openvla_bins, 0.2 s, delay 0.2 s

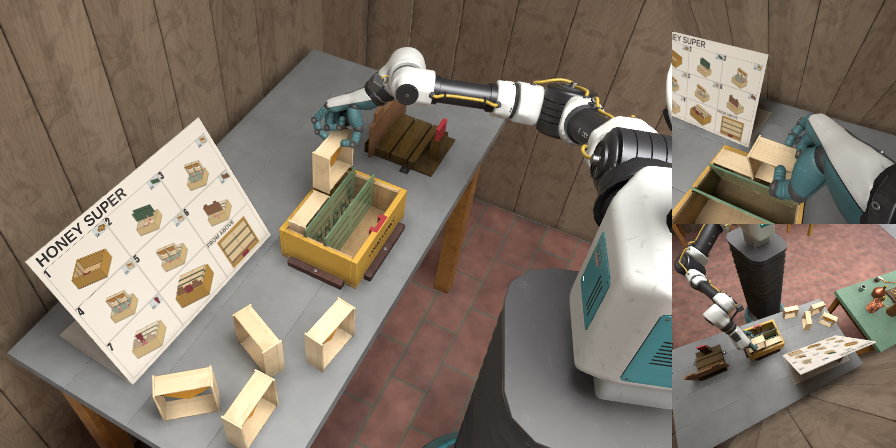R -7 -170 1394, -26 89 38, -87 -39 31, 20, tips 17 22 107, 17 70 108, 6 45 63, -10 43 56, -22 42 51. Base. Camera 1163, 0 -65 -76

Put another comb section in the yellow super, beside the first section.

127 130 134 128 128 125 12 128 128 128 128 128 128 128 128 128 128 128 128 128 128 128 128 128 128
